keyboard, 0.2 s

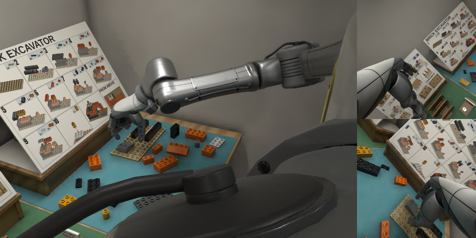R -149 520 801, 2 99 13, -98 0 20, 33, tips 13 16 134, 17 84 135, 7 47 78, -11 44 69. L -341 211 405, 0 100 0, 77 0 -63, 104, tips 9 10 133, 25 -112 135, 6 -113 135, -11 -113 131. Base. Camera 581, 0 50 87, 100 0 0

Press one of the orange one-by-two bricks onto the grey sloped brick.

R> d13 r2 s10 k2 q7 x1 thumb 0 2 0 index -1 0 0 ring 0 -1 2
